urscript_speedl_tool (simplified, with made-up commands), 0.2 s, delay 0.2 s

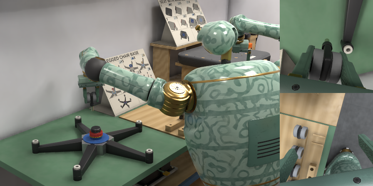R 474 485 1887, 5 97 22, 97 0 -22, 110. L -224 619 1713, 0 100 5, -96 1 -27, 42. Base. Camera 758, 0 32 95, 100 0 0

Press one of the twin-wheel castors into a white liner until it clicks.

right: speedl(in_tool([0.000, 0.000, 0.000, 0.00, 0.00, 0.00]), a=5)
right: rq_move(0)
left: speedl(in_tool([-0.036, 0.073, 0.063, 0.02, -0.02, -0.19]), a=5)
left: rq_move(179)
set_base([0.000, 0.000, 0.00])
